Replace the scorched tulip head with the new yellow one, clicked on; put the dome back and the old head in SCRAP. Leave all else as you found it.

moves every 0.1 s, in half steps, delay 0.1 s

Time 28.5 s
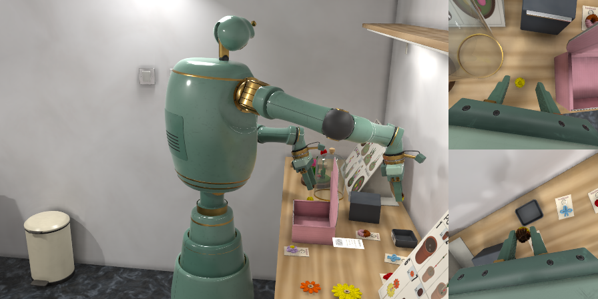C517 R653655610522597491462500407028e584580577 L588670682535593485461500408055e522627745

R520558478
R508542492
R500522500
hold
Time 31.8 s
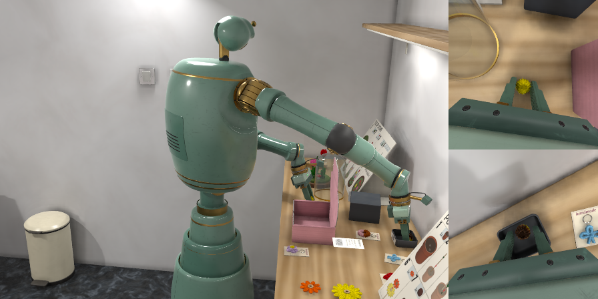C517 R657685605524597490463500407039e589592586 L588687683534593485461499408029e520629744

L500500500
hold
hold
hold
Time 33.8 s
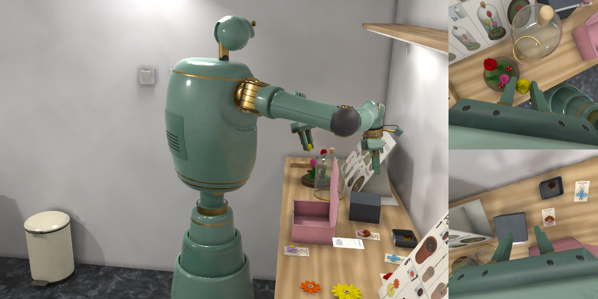C517 R636635647517599497484499401044e592577586 L595644736525593472426499433029e519609783

R460454589499490506500 L559490575501514498500
R459454591499490506500 L550504565501514498500
R458460593500490504500 L530522541
R457468595502490505500 L513530516
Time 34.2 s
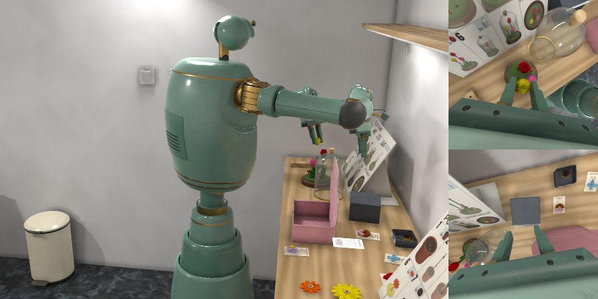C517 R628626666513599498491499400044e599574598 L605645749522593469420499440029e523605781

R457478595502490505500 L501524503
R459484596502490505500 L500512500501500498500
R458494597500490504500
R460502598500490504500
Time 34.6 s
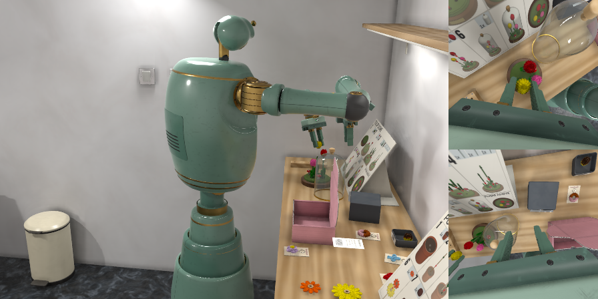C517 R619623686510600499499499400044e605571615 L605648749523593470420500440029e523607780

R460508594503490503500 L498498499
R464510585503492503500
R473508563501494503500
R483506540502496501500
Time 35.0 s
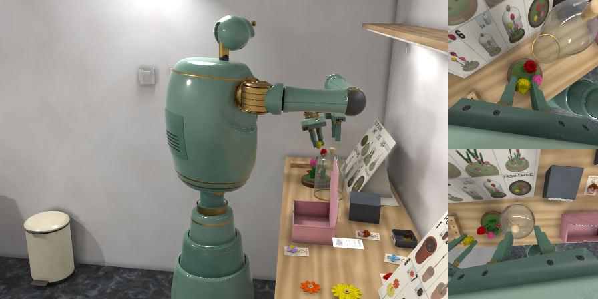C517 R612625704507600500505499400044e607572632 L605648749523593470420500440029e523607780

R491502520
hold
hold
hold
L497516501
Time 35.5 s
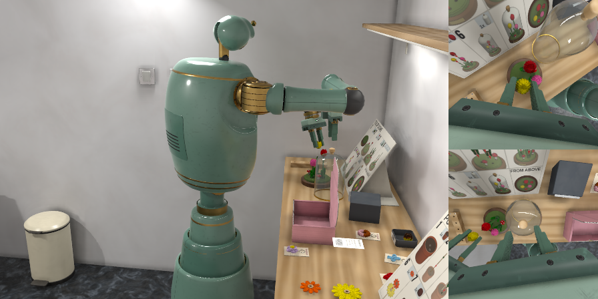C517 R611625707507600501505500400044e606572634 L605648749523593470420500440029e523607780

L497532501
L497536501
L497532501502500501500
L498526499
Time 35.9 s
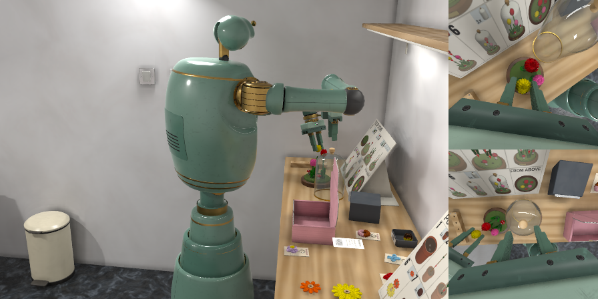C517 R611625707507600501505500400044e606572634 L605654750523593470420500440029e522610779

L498520499
L498516499
L498514499
L500508500
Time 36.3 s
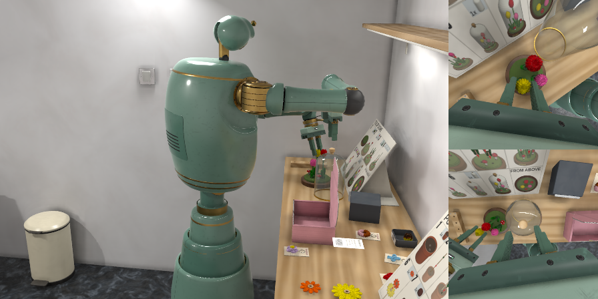C517 R611625707507600501505500400044e606572634 L605659750522593470420500440029e521611778

hold
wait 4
L498498499
hold
hold
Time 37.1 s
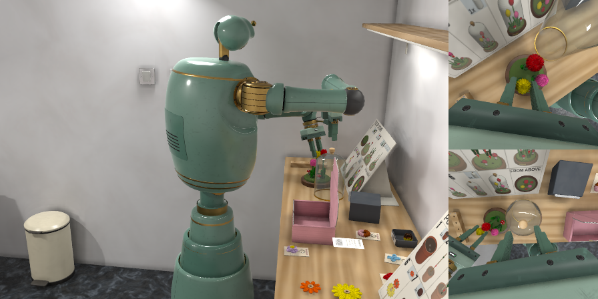C517 R611625707507600501505500400044e606572634 L605659750522593470420500440029e521611778

hold
L500504500
L500510500
L500514500
L500512500
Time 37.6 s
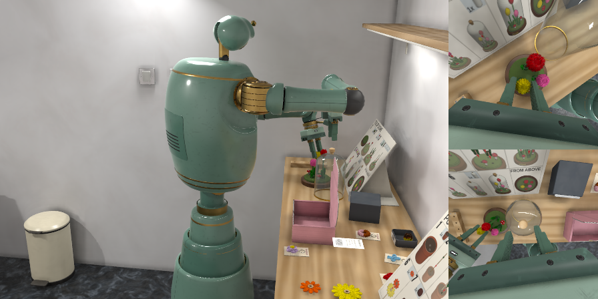C517 R611625706507600501505500400044e606572634 L605661750522593470420500440029e521612777

L498510499
hold
L498504499
L498498499
